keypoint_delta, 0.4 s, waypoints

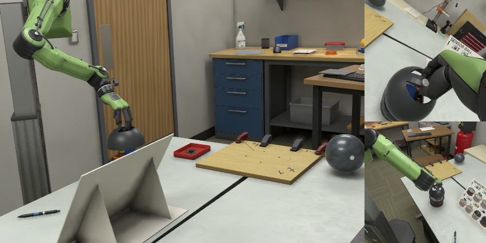R -250 485 1808, 6 100 -3, 69 -6 -72, 18, tips 14 30 124, 23 62 125, 6 64 125, -10 43 56. Base. Camera 1446, -1 25 97, 100 5 0

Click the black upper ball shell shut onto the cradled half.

R505522496503499492485502516t503531487i499482493m499485493r500500500 B500500500
